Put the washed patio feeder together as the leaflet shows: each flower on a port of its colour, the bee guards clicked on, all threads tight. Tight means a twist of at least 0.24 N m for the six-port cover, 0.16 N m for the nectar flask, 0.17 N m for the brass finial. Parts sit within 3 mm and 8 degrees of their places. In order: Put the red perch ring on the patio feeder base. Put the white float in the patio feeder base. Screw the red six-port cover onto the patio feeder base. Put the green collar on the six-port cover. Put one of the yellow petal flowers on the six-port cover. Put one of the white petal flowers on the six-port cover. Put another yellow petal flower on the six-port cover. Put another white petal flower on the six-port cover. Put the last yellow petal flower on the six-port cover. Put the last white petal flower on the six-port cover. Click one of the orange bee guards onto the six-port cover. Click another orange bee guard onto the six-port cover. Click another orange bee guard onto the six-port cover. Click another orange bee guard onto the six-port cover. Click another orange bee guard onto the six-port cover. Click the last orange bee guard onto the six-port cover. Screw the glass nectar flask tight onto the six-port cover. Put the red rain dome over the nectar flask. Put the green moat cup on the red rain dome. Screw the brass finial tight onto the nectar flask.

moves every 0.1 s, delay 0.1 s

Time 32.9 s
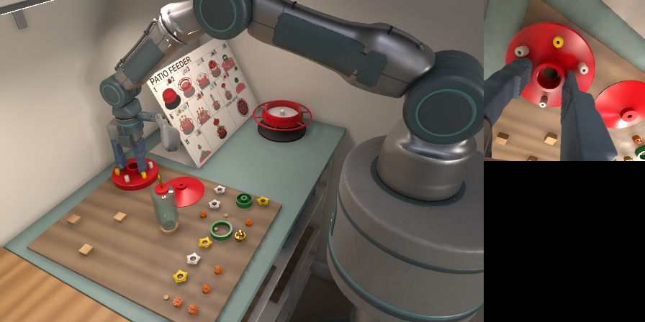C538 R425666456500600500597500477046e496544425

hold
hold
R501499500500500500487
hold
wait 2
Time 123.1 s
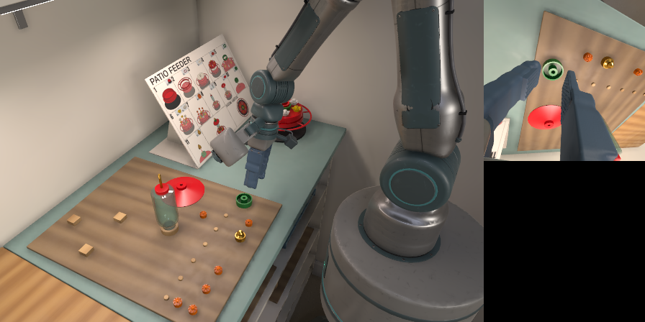C538 R502653420483597484462478410035e561514401

R474509435497479498500
R474509435497479498500
R475509436497479497500
R475508436498478497500
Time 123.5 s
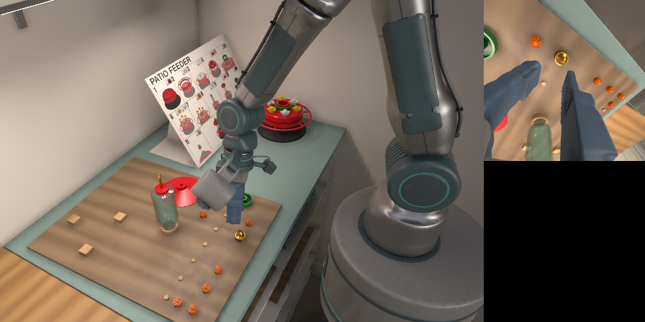C538 R491658393492597478490477403035e550517394

R476508439498479498500
R478508443499481498500
R483508455499486498500
R489508469499491499500
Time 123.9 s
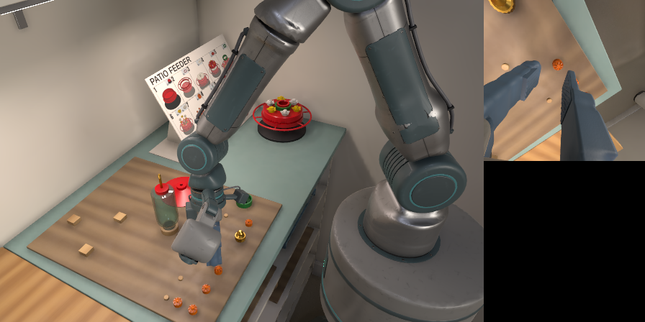C538 R481661368504597477518476404035e536523384

R495506484498495500500
R498502494
R500500499
hold
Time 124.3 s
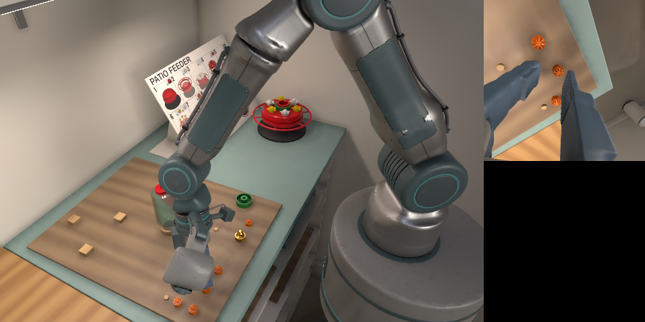C538 R478664359507597476526475407035e531526380

R501499500500500500500
hold
hold
R503506499500500500487
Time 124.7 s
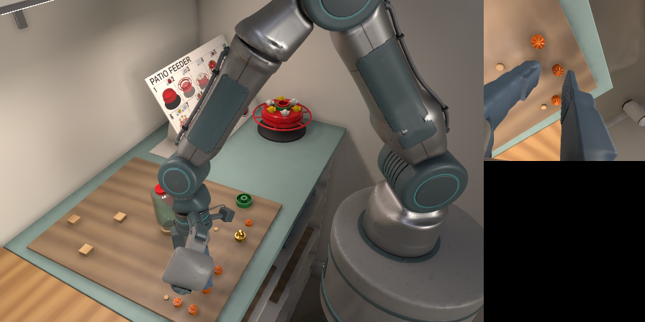C538 R478664359507597476526475407035e531526380

R504514498
R504517498
R503514498
R502507499
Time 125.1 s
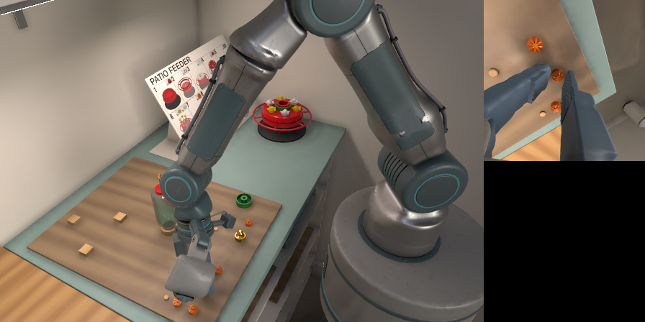C538 R478669358507597476526475407022e528528379

hold
hold
R501500500500500500493
hold
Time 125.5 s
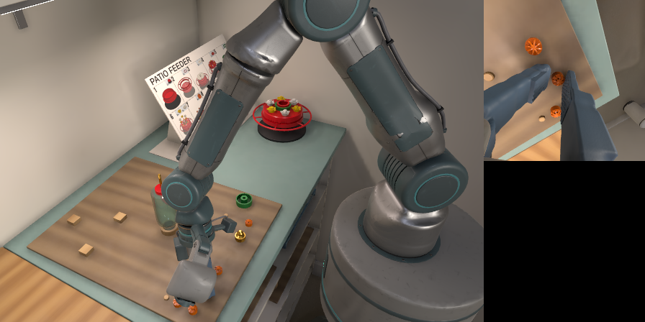C538 R479671358507597476526475407021e526529379

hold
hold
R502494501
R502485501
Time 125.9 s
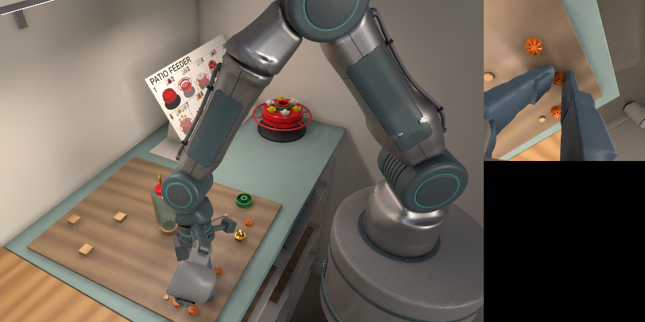C538 R479671358507597476526475407016e526529379

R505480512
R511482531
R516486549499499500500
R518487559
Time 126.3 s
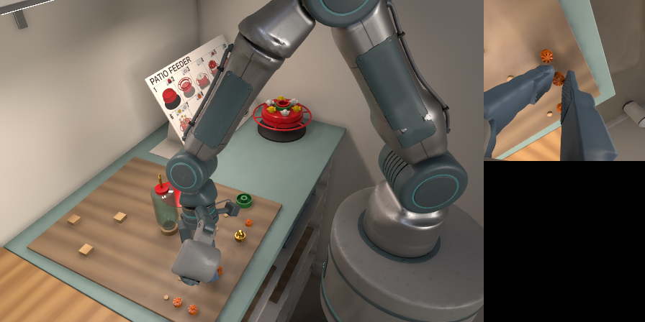C538 R481665366507597476526475407017e532525383

R519489562500499500500
R520489562501499500497
R520489562501498499500
R520489563
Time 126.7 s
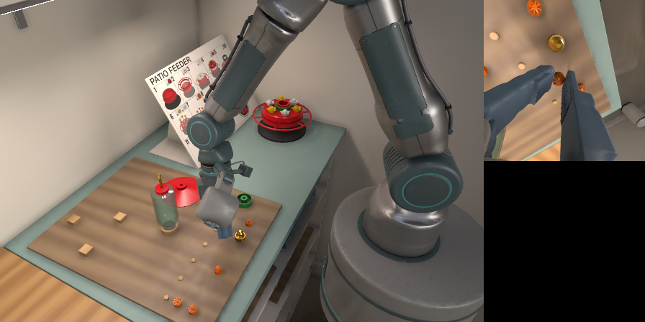C538 R488660392507597475528474408016e539522394

R520490563
R520490563501499500500
R520489563
R519489563501499499500
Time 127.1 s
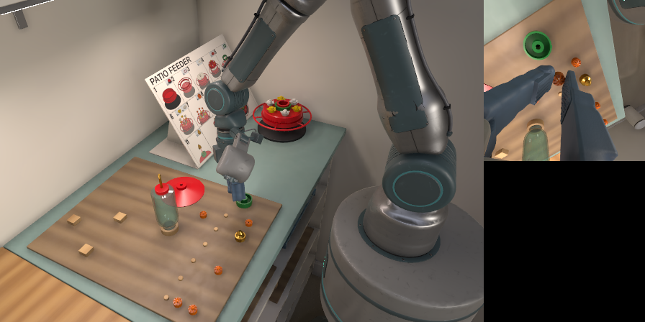C538 R496656418507596475529474408016e545520405

R519489563501498499500
R519490563
R520490563501499499500
R520489562501499499500
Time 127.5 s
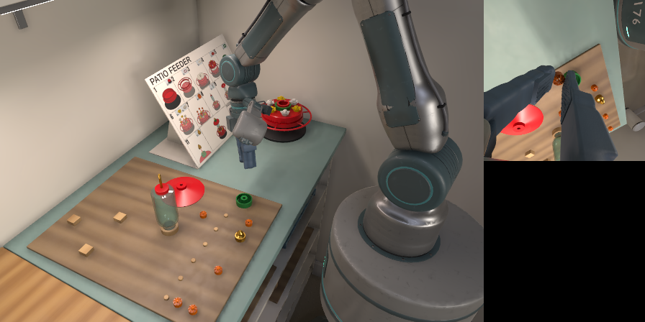C538 R504652445508596475531473409016e549522416

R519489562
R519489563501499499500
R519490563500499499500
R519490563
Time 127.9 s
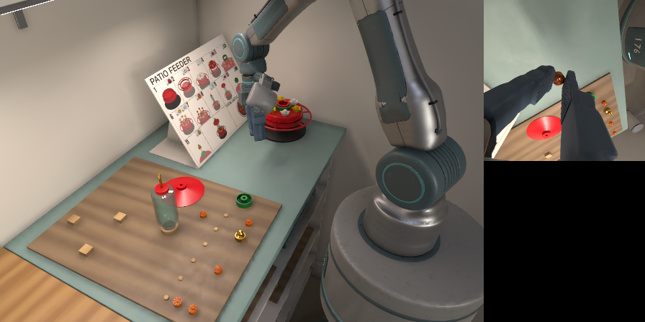C538 R512647471509596474532473409015e552525427

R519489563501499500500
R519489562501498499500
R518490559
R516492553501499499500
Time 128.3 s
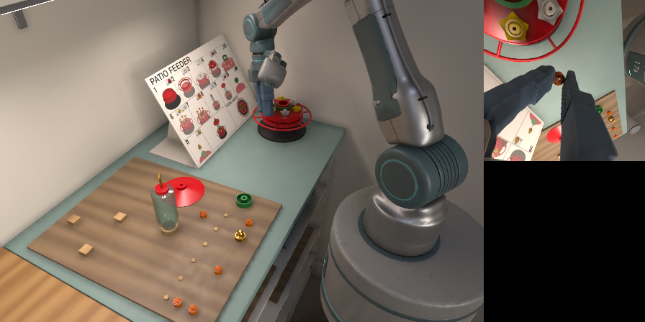C538 R520643497510596474533472410015e554532440

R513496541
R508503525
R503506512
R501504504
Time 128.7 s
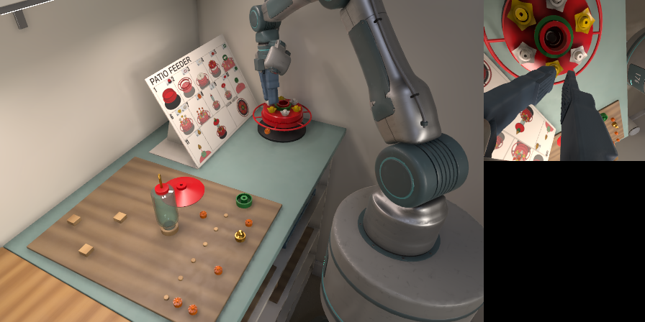C538 R524643512510596474534472410014e555540451

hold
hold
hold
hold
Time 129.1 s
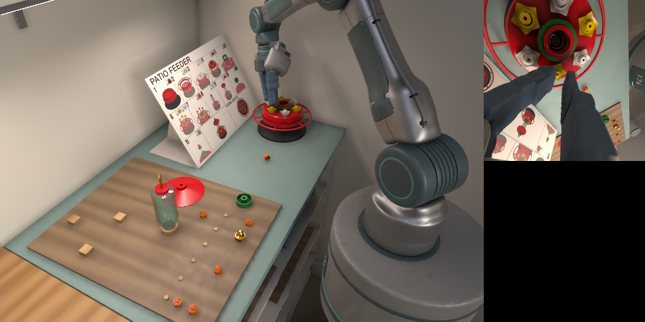C538 R524644513510596475534472410014e554541452

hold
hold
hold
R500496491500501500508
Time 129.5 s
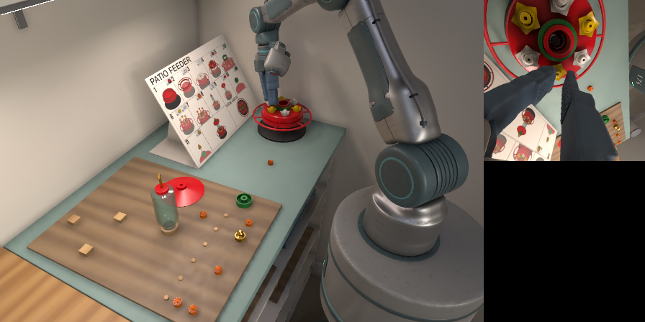C538 R524644513510596475534473410014e554541452

R500493482
R500495469501502501500
R500501458501504501500
R498512450501504501500
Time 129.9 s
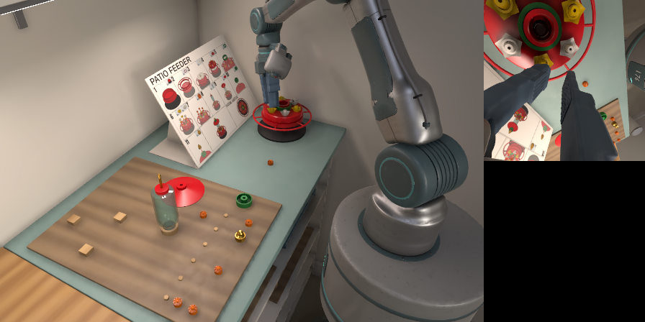C538 R524643504509596475532473409022e555536447

R495522448501503501500
R493531450500502500500
R492534453500502500500
R493532459
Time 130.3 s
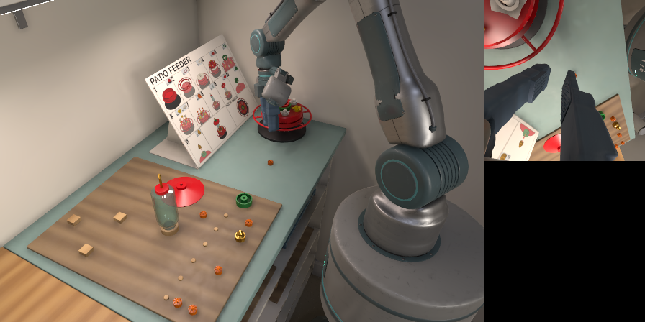C538 R522654484508597476528475407022e555530437

R495526466500501501500
R497519476
R498514485
R500507493
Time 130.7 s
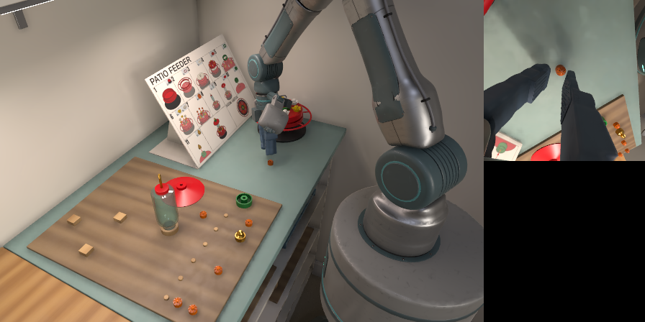C538 R520665471507597476527475407022e551530435

hold
hold
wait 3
R500499498
R499499497
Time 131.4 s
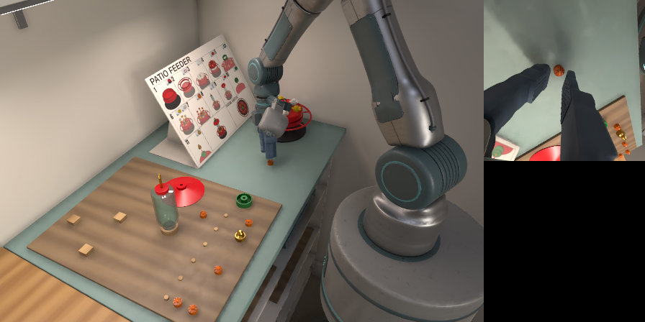C538 R520666471507597476527475407022e551530436

hold
hold
hold
R503506497
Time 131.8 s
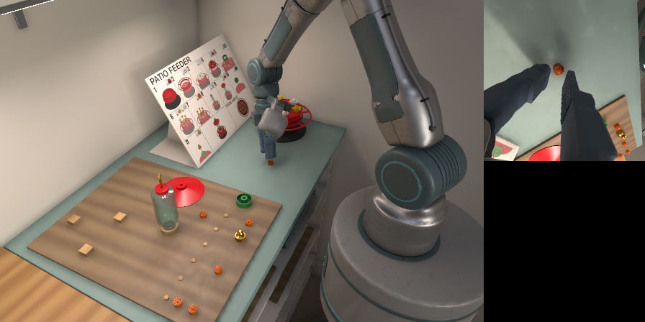C538 R519666470507597476527475407022e550530436

R505514496
R504518496
R502515496
R501508497
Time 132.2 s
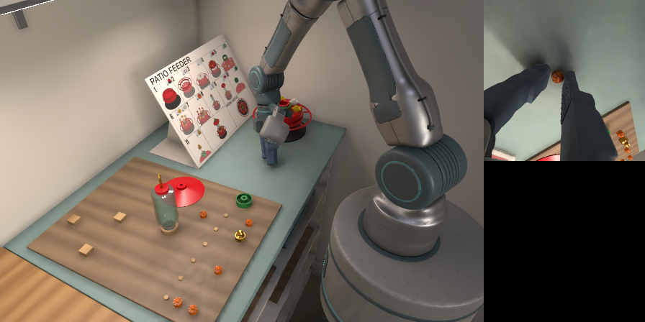C538 R521672469507597476527475407022e549532438

hold
hold
R500500498500500500493
hold
hold
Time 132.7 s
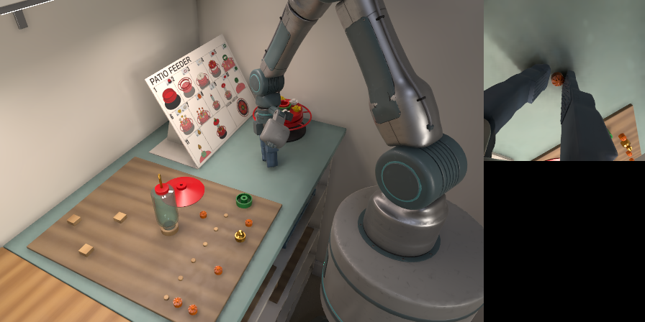C538 R521673469507597476527475407022e548533439

hold
hold
hold
R501495500
R501486502
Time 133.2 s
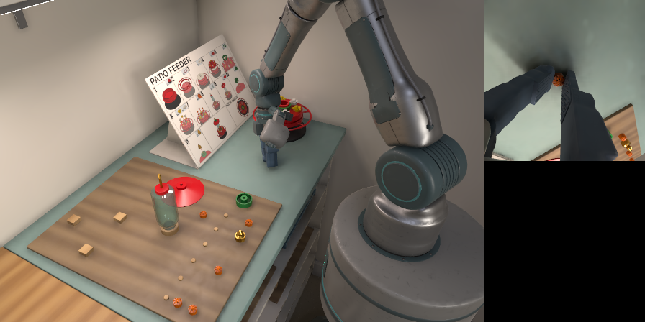C538 R521673469507597476527475407016e548533439

R501475511
R501467524500499500500
R501462536499498500500
R501459543499497499500
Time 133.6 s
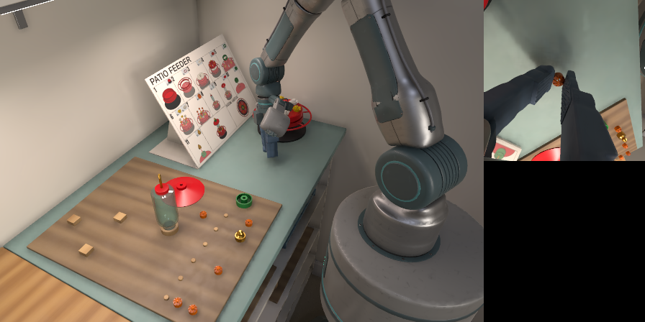C538 R521665474507597476527475407016e552531437

R502459548499497499500
R503461552499497499500
R506469552500497500500
R507480549500497500500
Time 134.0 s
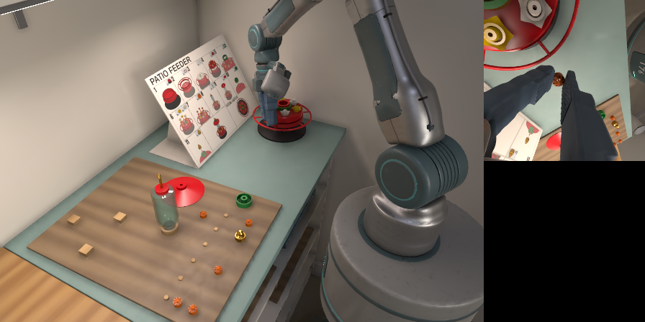C538 R521648494508596474531473409016e554533441

R507492539
R505500527500499499500
R503502514
R502501504
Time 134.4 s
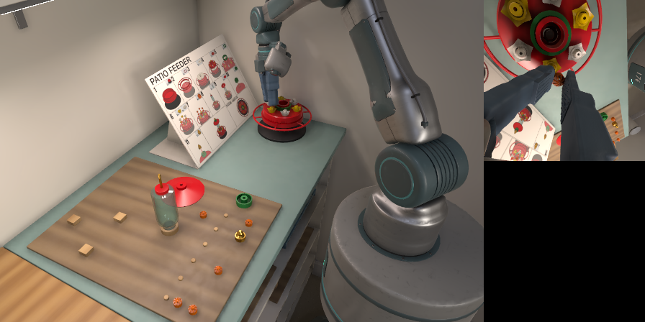C538 R524644511509596474534472410016e555539450

hold
hold
hold
R500503499
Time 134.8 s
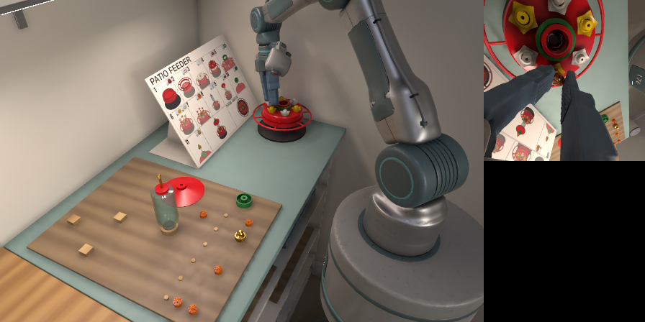C538 R524644513510596474534472410016e555540451

R500507498500499500500
R500508498
R500506498
R501505499
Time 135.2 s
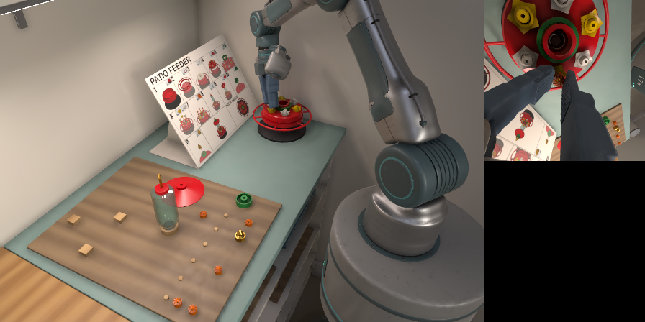C538 R524647513510596474535472410016e554541452

R501504499
R501502499
hold
hold
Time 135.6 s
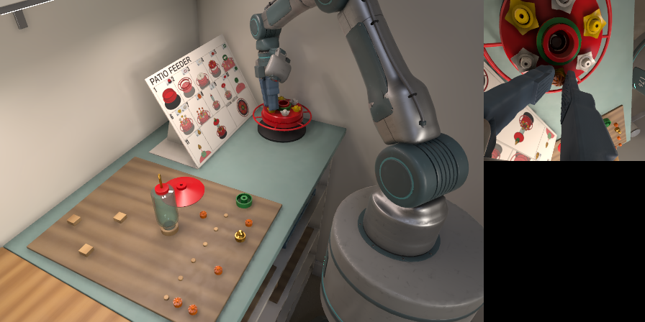C538 R524649513510596474535472410016e554542453

R500503499500500500494
R500507499
R500511499500500500494
R500514499
hold
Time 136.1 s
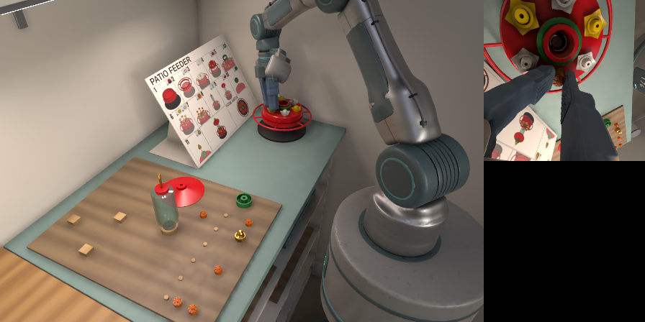C538 R524649513510596475535473410015e554543453

R500512499
R500506499
R500500499
R500497499
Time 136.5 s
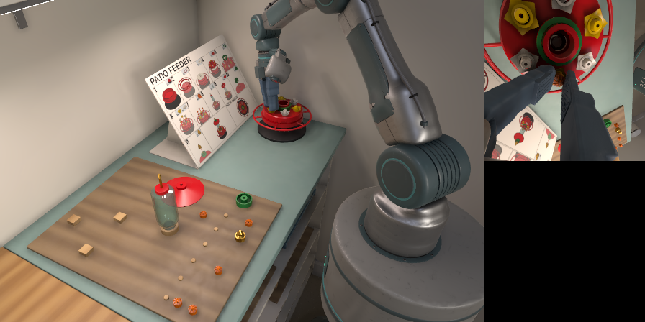C538 R524649512510596474535472410015e553543453

R500495499
hold
R500495499
hold
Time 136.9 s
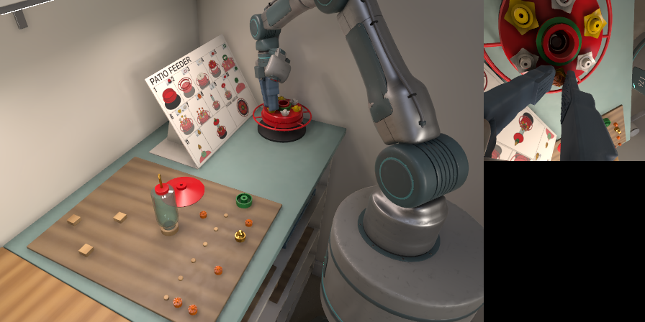C538 R524649512510596473535472411015e554543453

hold
R500496499501500500510
R500496499501500500507
hold
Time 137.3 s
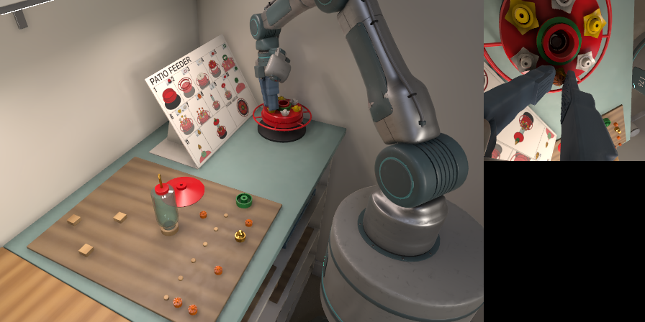C538 R524649513510596474535472410015e554542453

hold
R501499499
R500492500
R499485498
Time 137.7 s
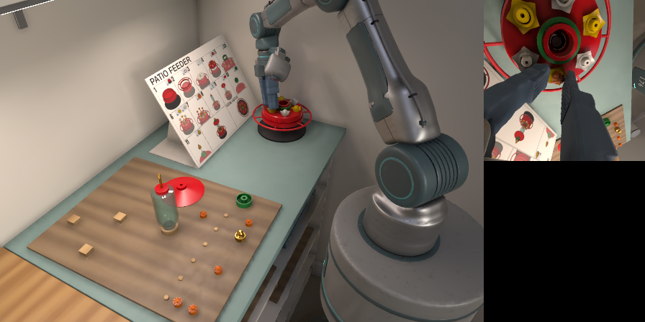C538 R524648513510596474535472410022e554542452

R496483486
R492487469500499500500
R487495452500497500500
R483503440500496500500
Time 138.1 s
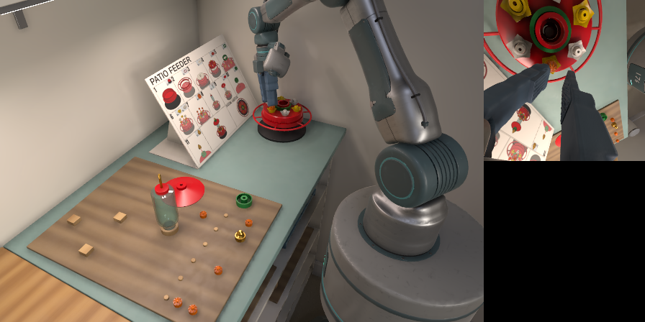C538 R522643507510596475535473410022e554537447

R482508435500497500500
R482509435500497501500
R483509435500497501500
R483508435500497500500
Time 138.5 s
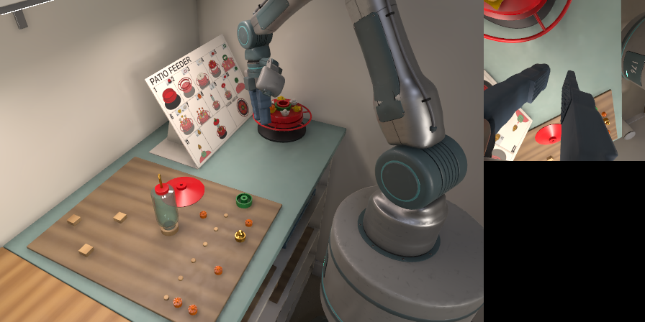C538 R515646482511596476540473412022e552528433

R482508435499497500500
R482509435499496501500
R482509436499496501500
R482509435500497501500
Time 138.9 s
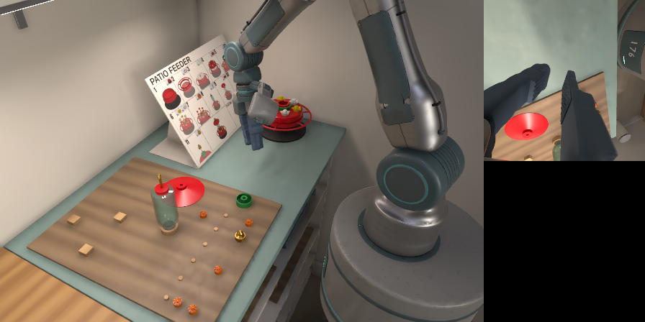C538 R508650455513597477544474414022e550523420

R482509435500497501500
R482509435499497501500
R481508436499497501500
R482509436499497500500
